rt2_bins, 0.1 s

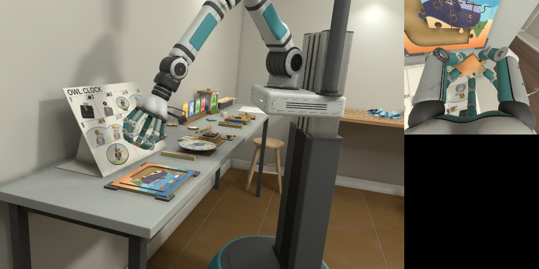R 584 364 123, 38 26 -89, 84 30 45, 52, tips 0 -31 146, 33 -11 146, 20 28 147, -21 29 146, -32 -11 147. Base. Camera 438 1346 388, -5 -97 -23, -100 3 6

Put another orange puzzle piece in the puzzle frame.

0 127 130 125 116 123 152 196 128 128 128 128 128 128 128 128 128 128 128 128 128 128 128 128 128 128
